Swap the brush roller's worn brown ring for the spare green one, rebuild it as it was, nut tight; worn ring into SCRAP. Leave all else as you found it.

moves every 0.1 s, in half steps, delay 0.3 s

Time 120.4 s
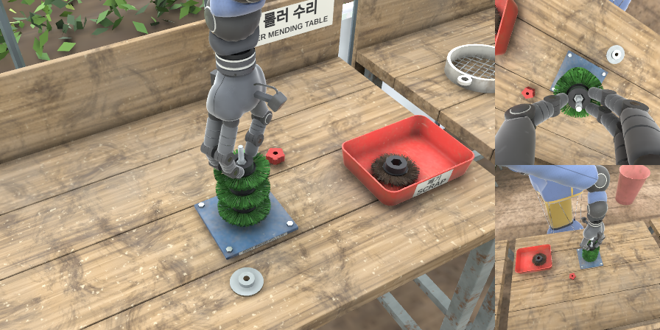C542 R494648420500600500438500422033t500472677i515528678m485526678e599530429

Rt500488500i500510500m500512500
hold
hold
hold
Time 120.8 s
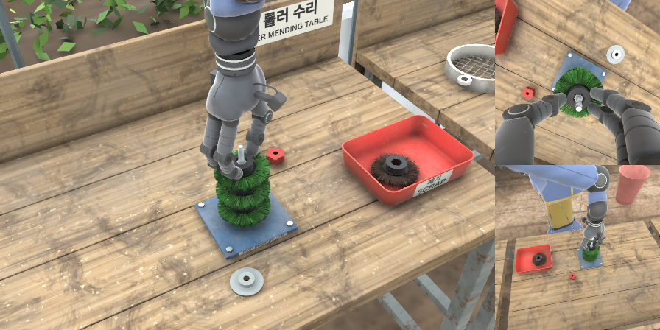C542 R494648420500600500438500422041t500468677i515532678m485531679e599530429

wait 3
R501496498
R501488498
R500474496502500501500
R500458496502500504500
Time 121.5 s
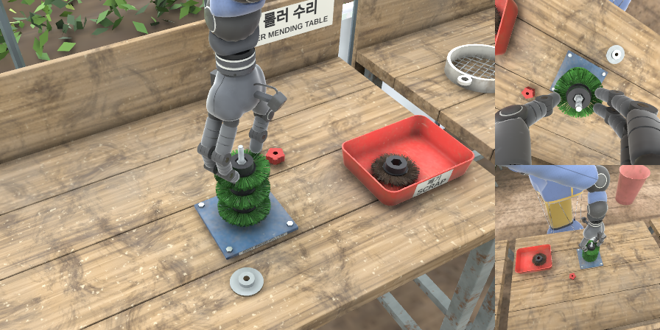C542 R494648420500600500438500422060t500458677i515540678m485540679e599530429

R502446497506500506500
R503440495510500511500e532472490
R502438489512498515500e543472491
R503444469512498519500e548478495
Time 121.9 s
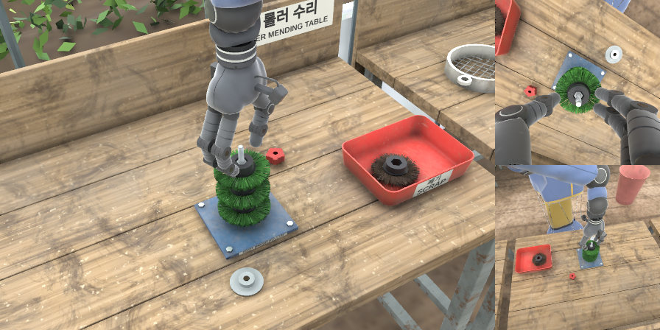C542 R494643420499600501438500422060t500458677i515540678m485540679e602527428

R504458441514498523500e549482497
R504478418516498527500e541490502
R503496401514498527500e528496504
R504518399510496522500e507504504
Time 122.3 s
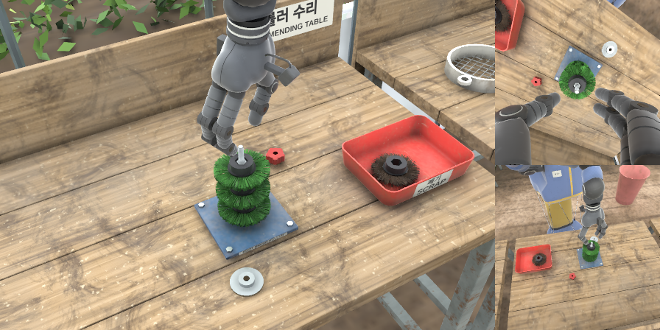C542 R494630418488599509438499421060t500458677i515540678m485540679e611521425

R503536408503496514500e485510505
R501556423499496506500e468520510
R500574436496496502500e457532516
R502586452e454542521
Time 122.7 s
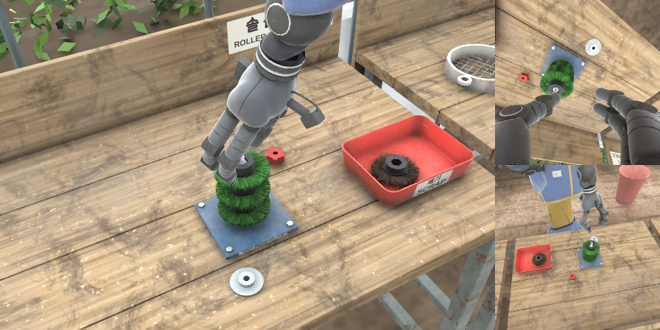C542 R495629398469593519440496420060t500458677i515540678m485540679e616518424

R501592468496498500500e456550522
R500588481e460552522
R502576489500498500500e467548522
R501560494e476542520
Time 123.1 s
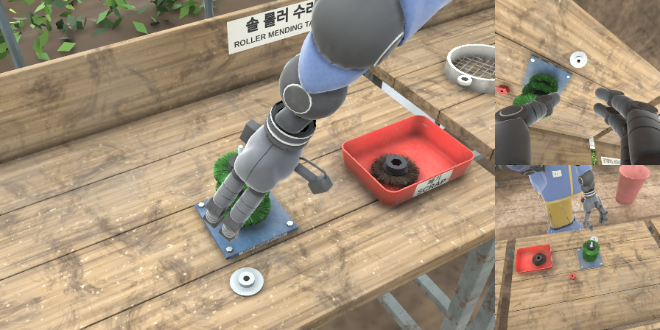C542 R495645384466592517442494419060t500458677i515540678m485540679e605523426

R501544498e483534515
R501526498e493522512
R499510497
hold
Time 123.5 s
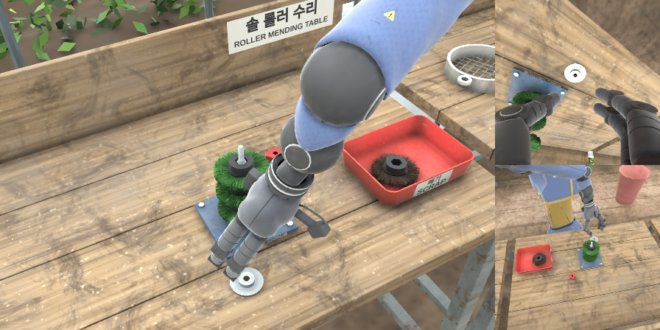C542 R495663382466593516443493418060t500458677i515540678m485540679e597533430

R499498497
hold
hold
hold
